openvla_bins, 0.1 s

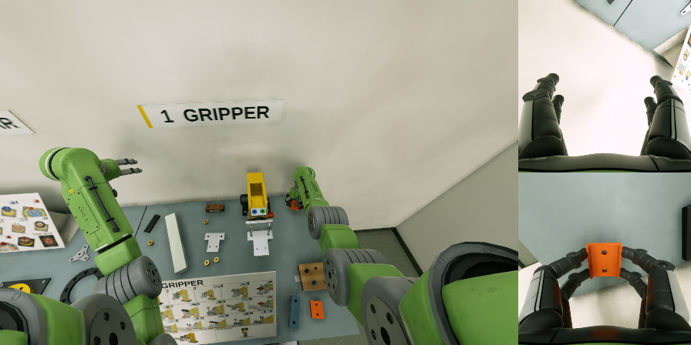R 205 178 979, 0 66 76, -96 -22 19, 41, tips 18 -29 146, 18 29 145, -18 28 145, -18 -29 146. L -523 10 633, -37 11 92, -81 44 -38, 126, tips 18 74 147, 18 -74 147, -18 -74 147, -18 74 147. Base. Camera 1645, 0 -65 -76

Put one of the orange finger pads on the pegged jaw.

127 126 123 130 126 125 54 128 128 128 128 128 128 128 128 128 128 128 128 128 128 128 128 128 128 255 128 128 128 128 128 128 128 128 128 128 128 128 128 128 128
